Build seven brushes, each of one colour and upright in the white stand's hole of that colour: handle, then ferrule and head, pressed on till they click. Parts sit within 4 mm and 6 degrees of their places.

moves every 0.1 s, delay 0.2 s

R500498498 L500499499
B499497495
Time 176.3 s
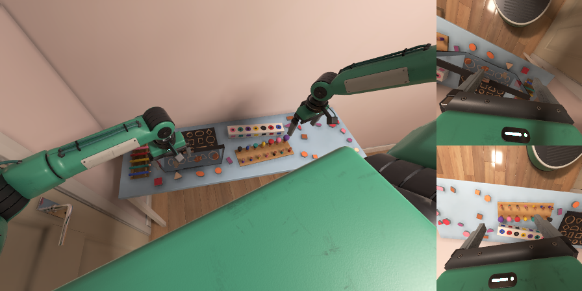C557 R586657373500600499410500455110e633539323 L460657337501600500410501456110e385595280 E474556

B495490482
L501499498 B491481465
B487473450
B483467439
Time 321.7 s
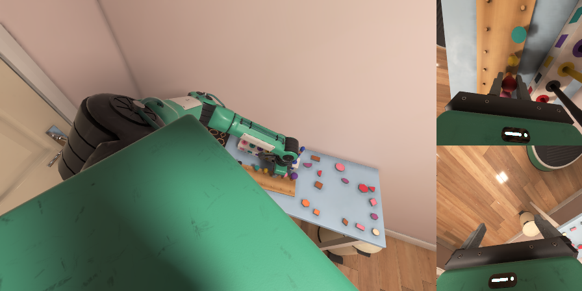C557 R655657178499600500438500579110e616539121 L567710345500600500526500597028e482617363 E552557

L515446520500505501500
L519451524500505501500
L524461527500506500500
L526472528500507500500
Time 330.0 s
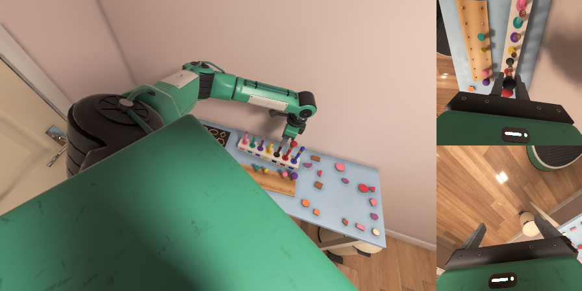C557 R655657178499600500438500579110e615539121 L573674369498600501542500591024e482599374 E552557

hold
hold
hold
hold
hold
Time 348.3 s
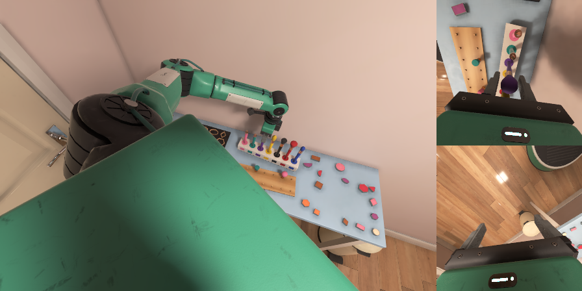C557 R656657178499600500438500579110e616540121 L555683379500600501542500591045e466598376 E552557

L498494499
L497488499
L496474499500499500500
L495462496500498500492
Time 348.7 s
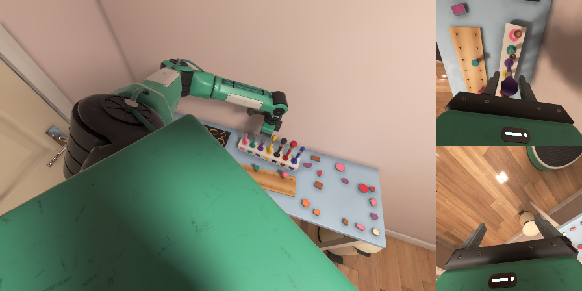C557 R656657178499600500438500579110e616539121 L555683378500600501542499591043e466598376 E552557

L494453491500497500500
L493454485499495500500e491482507
L494475477499493500500
L496501472500492500500
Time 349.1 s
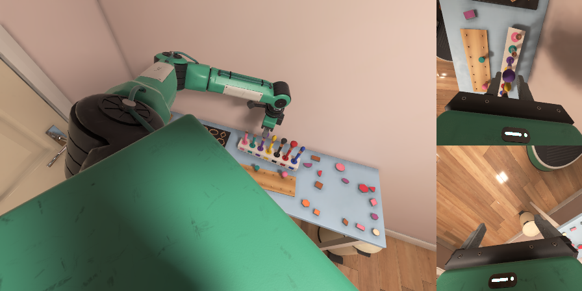C557 R656657178499600500438500579110e616539121 L553669377500600501539499592035e462593378 E552557

L496530470500493500500
L496547471499495500500
L493555473499497500500
L492555475500498500500
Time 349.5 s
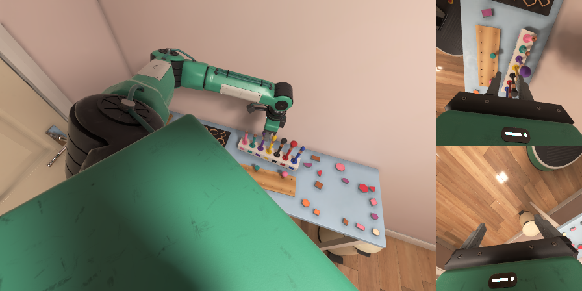C557 R656657178499600500438500579110e616539121 L552667366500600501529499596035e460593378 E552557

L490554476
L490549477500499499500e505521488
L492536484
L495522490
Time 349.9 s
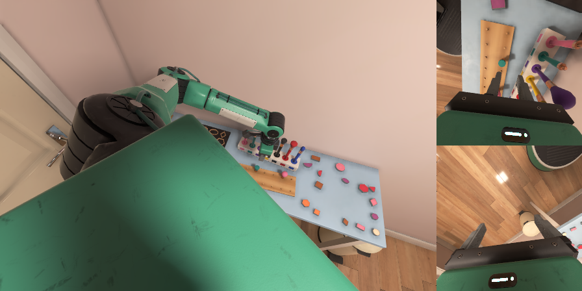C557 R656657178499600500438500579110e616539121 L549690355500600500526500596035e462604373 E552557

L497510496
L498503498
hold
hold
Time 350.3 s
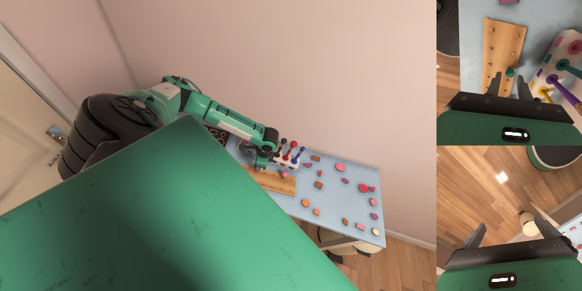C557 R656657178499600500438500579110e616540121 L547701350500600500526500597035e463609370 E552557

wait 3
L499503501
L498509502
L498517501
L499522501
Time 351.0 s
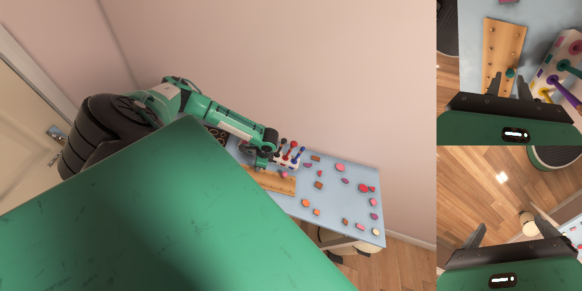C557 R656657178499600500438500579110e616540121 L547702351501600500526500597035e463609370 E552557

L499521501
L498515501
L499508500
L499503500500500500465
